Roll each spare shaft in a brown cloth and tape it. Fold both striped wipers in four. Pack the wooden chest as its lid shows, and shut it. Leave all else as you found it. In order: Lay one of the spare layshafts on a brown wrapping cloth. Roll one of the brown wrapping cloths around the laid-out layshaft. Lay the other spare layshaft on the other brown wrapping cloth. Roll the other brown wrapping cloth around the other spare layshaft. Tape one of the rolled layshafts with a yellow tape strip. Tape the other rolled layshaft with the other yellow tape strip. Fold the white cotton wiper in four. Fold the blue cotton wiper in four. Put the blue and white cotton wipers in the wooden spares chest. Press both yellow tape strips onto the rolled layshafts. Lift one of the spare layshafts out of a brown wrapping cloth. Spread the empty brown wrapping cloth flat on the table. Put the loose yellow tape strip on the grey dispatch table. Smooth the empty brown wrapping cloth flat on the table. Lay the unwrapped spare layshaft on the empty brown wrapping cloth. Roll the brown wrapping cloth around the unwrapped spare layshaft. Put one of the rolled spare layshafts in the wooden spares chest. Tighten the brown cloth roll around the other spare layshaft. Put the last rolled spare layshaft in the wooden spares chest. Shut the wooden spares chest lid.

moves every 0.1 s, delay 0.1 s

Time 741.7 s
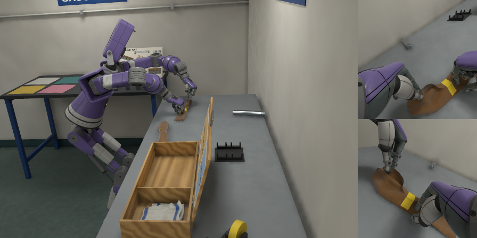C522 R489689753507598520598497482001t515535624i516559625m506543575r490540566e436609685 L506675780479597487411486544000t515460626i516447626m506455563r489457556e450622858

R497501500t500504500i500495500
R497501500i500496500
R497501501t500504500i500495500
Rt500504500i501495499
Rt500504500i501495499
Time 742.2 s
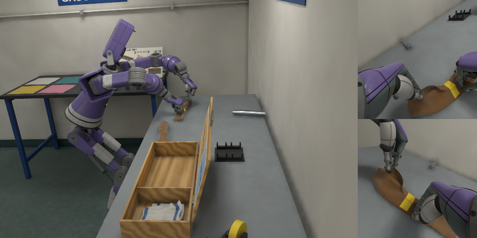C522 R487689753507598520598497482000t515540624i516553626m506543575r490540566e435609685 L506675780479597487411486544000t515460626i516447626m506455563r489457556e450622858

R499502500t500505500i501495498
Rt500506500
hold
Rt501507497i501493498m500500499
R500500500t502520492i504480492m500500497r500500498
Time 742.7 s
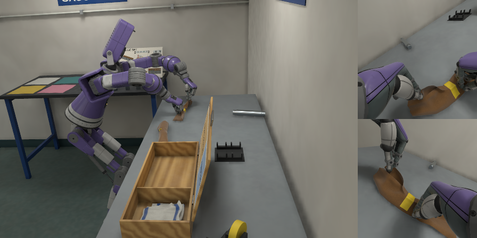C522 R487689753507598520598497482000t515542626i517552626m506543575r490540566e435609685 L506675780479597487411486544000t515460626i516447626m506455563r489457556e450622858

R501498500t503531485i506469484r500500497
R502496500t504533484i507467482m500500497
R502495500m500500497r500500497
R501495500m500500497r500500497
R501495500m500500497
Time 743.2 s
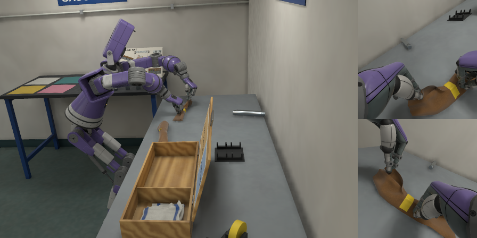C522 R487688753506598520598497482000t512544625i517551625m506544571r490540563e435608685 L506675780479597487411486544000t515460626i516447626m506455563r489457556e450622858

Rm500500497r500500497
Rm500500497
Rm500500497r500501497
Rt505510496i502490496m500501498r500502499
Rm500500501r500501501
